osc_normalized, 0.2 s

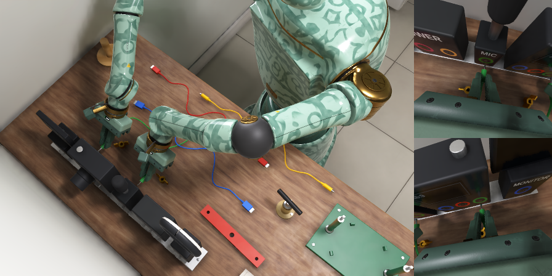R 689 -117 67, 56 18 -81, 30 -95 0, 10. L 633 40 67, 55 18 -81, 30 -95 -1, 10. Base. Camera 644 490 1268, -17 -35 -92, -85 52 -4

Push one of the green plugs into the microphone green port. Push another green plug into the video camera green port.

[0.042, 0.010, 0.001, 0.000, 0.000, 0.000, 1.00, 0.034, 0.016, 0.000, 0.000, 0.000, 0.000, 1.00, 0.000, 0.000, 0.000]
